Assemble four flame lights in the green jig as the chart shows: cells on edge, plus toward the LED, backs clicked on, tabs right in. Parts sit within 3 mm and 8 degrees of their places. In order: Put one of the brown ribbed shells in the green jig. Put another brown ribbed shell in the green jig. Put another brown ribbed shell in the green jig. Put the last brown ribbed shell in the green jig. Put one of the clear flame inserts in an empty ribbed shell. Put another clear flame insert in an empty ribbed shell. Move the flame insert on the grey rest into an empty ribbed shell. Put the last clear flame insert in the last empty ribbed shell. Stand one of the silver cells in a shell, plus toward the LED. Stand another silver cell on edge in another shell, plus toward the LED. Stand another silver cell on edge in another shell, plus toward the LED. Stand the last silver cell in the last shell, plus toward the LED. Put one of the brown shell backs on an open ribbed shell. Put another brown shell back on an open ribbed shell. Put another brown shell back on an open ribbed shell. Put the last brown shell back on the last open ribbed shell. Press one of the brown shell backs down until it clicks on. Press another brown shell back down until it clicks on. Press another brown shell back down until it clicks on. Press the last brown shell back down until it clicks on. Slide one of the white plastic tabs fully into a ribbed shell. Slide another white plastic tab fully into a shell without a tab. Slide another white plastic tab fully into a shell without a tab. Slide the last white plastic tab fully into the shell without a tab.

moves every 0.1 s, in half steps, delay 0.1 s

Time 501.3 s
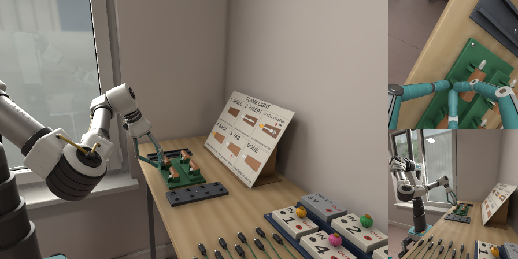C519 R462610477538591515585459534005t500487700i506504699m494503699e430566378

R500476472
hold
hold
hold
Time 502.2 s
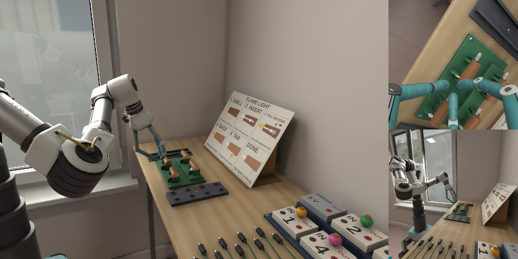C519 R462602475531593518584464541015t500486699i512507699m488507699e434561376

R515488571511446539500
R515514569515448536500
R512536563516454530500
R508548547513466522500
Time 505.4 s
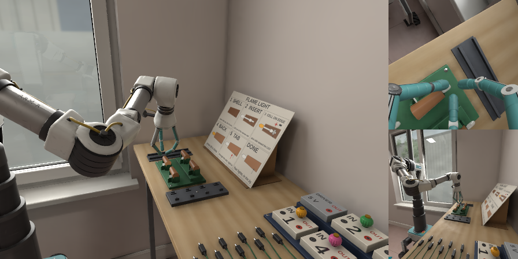C519 R464604493490594533566481573017t500485699i513508699m487508699e439556385

R480476440486544470500
R479492434489548465500
R479512434491548463500
R482526440496542466500
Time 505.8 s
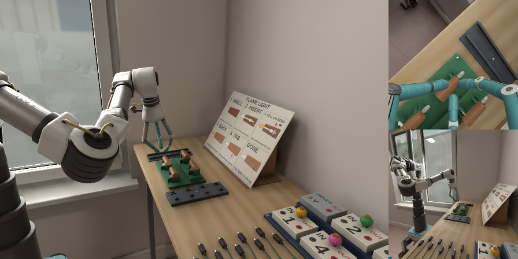C519 R463599483513596525578474558017t500485699i513508699m487508699e438557379

R486536453497534474500
R490538469500522482500
R494526483498512488500
R495514495
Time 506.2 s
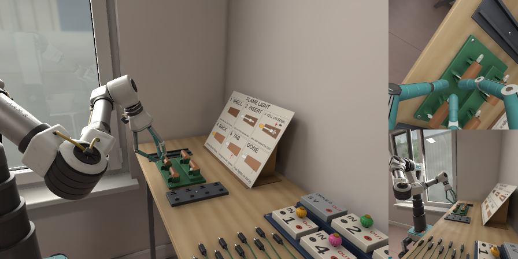C519 R462604473534592518583461540017t500485699i513508699m487508699e432562373

hold
hold
R498498500500500500500
R498496500502502500500t500496500i503502500m497502500
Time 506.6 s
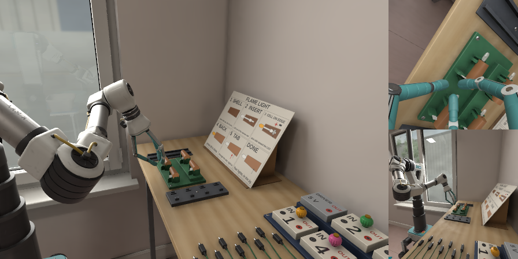C519 R462606473537591517583459539017t500485699i513508699m487508699e431564373

R499488496512508498500t500491500i508504500m492504500
R503478492524516499500t500486500i512507500m488507500e484502458
R506466485540526499500t500484500i514508500m486508500e471508431
R510456481552534499500t500488500i511506500m489506500e454514413
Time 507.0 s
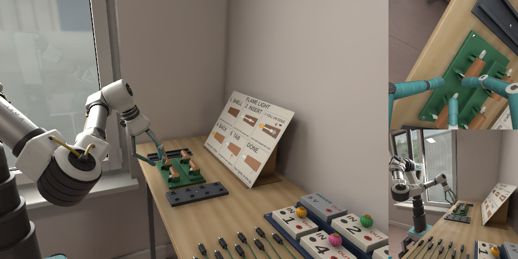C519 R462605472538590521584457533036t500475699i521512699m479512699e430564370

R509452479561538502500e441520405
R510450481563538504500e433520408
R508458483555532505500e439516421
R506468487541522503500
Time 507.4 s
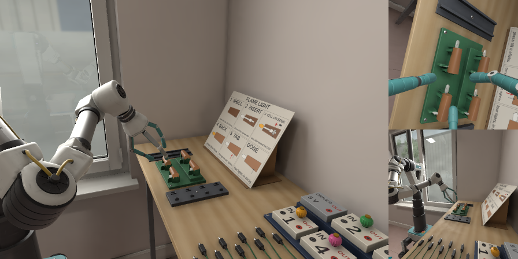C519 R464596470544580541588453499060t500463699i531518699m469518699e421567355

R501480494524512501500
hold
R498496502504502499500
R498498502
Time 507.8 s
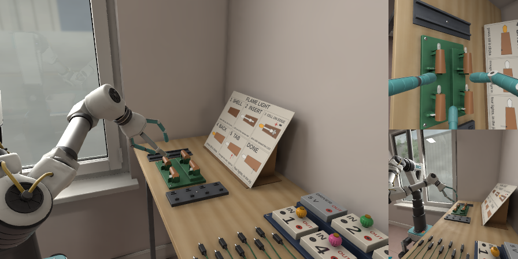C519 R466592469547572551588456481060t500463699i531518699m469518699e415569348

hold
hold
hold
hold
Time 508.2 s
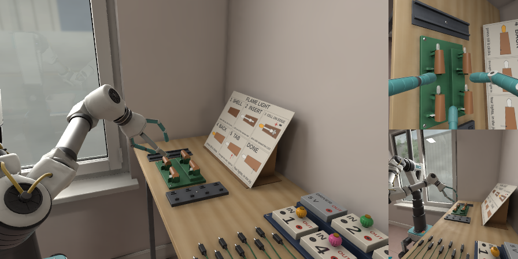C519 R466592469547572551588456480060t500463699i531518699m469518699e415569348

hold
hold
hold
hold
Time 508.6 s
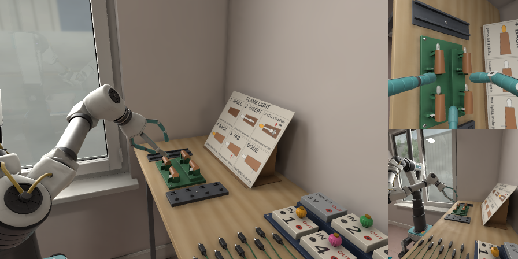C519 R466592469547572551588456480060t500463699i531518699m469518699e415569348

done
